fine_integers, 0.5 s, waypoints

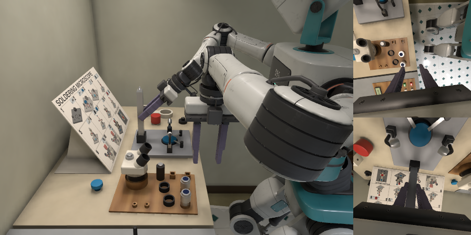R 587 -105 136, 70 12 -70, -17 99 0, 28. L 330 180 166, 0 0 -100, -98 -18 0, 50. Base. Camera 344 713 535, 12 -89 -43, -99 -15 3
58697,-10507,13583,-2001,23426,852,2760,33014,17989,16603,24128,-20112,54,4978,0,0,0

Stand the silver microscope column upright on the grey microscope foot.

58698,-10503,13389,-2024,23498,805,4259,33018,17991,16610,24126,-20109,55,4978,18,-6,-2
